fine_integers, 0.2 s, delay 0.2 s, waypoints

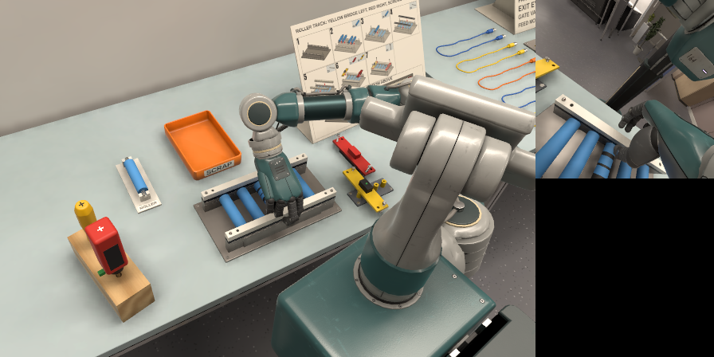R 375 -139 71, 0 0 -100, -99 14 0, 29, tips 14 25 125, 24 69 126, 6 69 125, -10 40 66, -21 39 59. Base. Camera -61 294 865, 50 -43 -75, -61 -79 6
37489,-13930,7125,20584,-23711,-62,2939,1443,2466,12483,2368,6886,12567,646,6925,12526,-995,4048,6612,-2118,3946,5939,0,0,0

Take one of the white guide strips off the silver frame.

37516,-14102,6206,20662,-23753,7,2891,1456,2468,12488,2367,6892,12566,644,6902,12597,-997,4047,6617,-2170,3942,5875,-5,-25,0
